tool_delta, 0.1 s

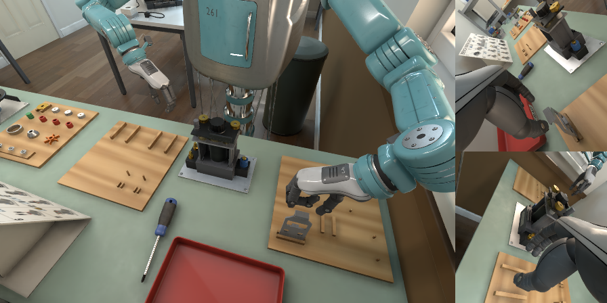R -198 424 585, 0 100 0, 78 0 -62, 43, tips 14 18 124, 21 75 125, 4 75 125. L 157 399 217, -1 100 -3, 96 0 -28, 24, tips 15 -19 124, 15 -74 126, 6 -43 74. Base. Camera 567, 0 74 67, 100 -1 0

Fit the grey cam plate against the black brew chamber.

R500500500500500500501t500500500m500500500 L499502502499499499499t500500500m500500500
